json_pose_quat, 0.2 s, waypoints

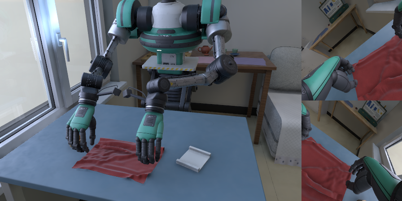R 635 -141 49, -1 2 -100, 100 0 -1, 26, tips 15 26 124, 21 67 125, 4 67 125, -13 68 122, -27 70 109. L 635 66 48, -2 0 -100, -100 0 2, 24, tips 15 -27 125, 21 -66 126, 4 -67 126, -13 -67 122, -27 -69 109. Base. Camera 1180 264 478, -88 -29 -39, -30 95 -3
{"right": {"position": [0.635, -0.141, 0.049], "rotation": [0.012, -0.707, -0.707, -0.002], "gripper": 0.026, "thumb": [0.015, 0.026, 0.124], "index": [0.021, 0.067, 0.125], "middle": [0.004, 0.067, 0.125], "ring": [-0.013, 0.068, 0.122], "little": [-0.027, 0.070, 0.109]}, "left": {"position": [0.635, 0.066, 0.048], "rotation": [0.005, 0.709, -0.705, -0.006], "gripper": 0.024, "thumb": [0.015, -0.027, 0.125], "index": [0.021, -0.066, 0.126], "middle": [0.004, -0.067, 0.126], "ring": [-0.013, -0.067, 0.122], "little": [-0.027, -0.069, 0.109]}, "base": [0.000, 0.000, 0.000]}

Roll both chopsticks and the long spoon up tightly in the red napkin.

{"right": {"position": [0.661, -0.144, 0.041], "rotation": [0.009, -0.707, -0.707, 0.000], "gripper": 0.029, "thumb": [0.015, 0.025, 0.124], "index": [0.021, 0.068, 0.125], "middle": [0.004, 0.069, 0.125], "ring": [-0.013, 0.069, 0.122], "little": [-0.027, 0.071, 0.109]}, "left": {"position": [0.661, 0.063, 0.040], "rotation": [0.002, 0.709, -0.705, -0.008], "gripper": 0.030, "thumb": [0.015, -0.024, 0.125], "index": [0.021, -0.070, 0.126], "middle": [0.004, -0.069, 0.125], "ring": [-0.013, -0.070, 0.122], "little": [-0.027, -0.072, 0.109]}}
